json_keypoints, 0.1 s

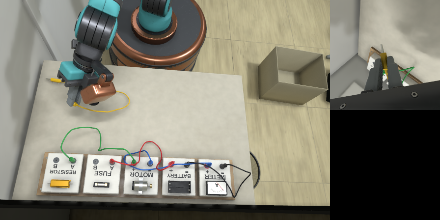R 789 21 114, 59 -13 -80, -67 47 -57, 10. Camera 983 293 789, -38 -3 -92, -37 92 12
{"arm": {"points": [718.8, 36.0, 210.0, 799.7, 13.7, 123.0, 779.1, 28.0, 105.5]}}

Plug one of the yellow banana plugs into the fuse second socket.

{"arm": {"points": [731.0, 66.3, 205.8, 825.0, 60.9, 130.7, 816.4, 77.1, 121.5]}}
